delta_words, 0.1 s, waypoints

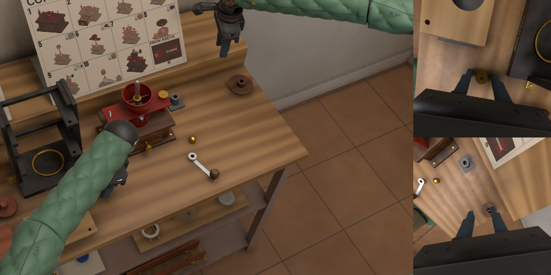R 179 1084 1072, 0 100 0, -19 0 98, 36. L -124 1264 700, -23 97 -12, -47 0 88, 44. Camera 2065, 10 82 57, 99 -12 0

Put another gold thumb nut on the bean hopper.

R left 1 near 1 ccw 1 L down 4 near 1 tipaway 0
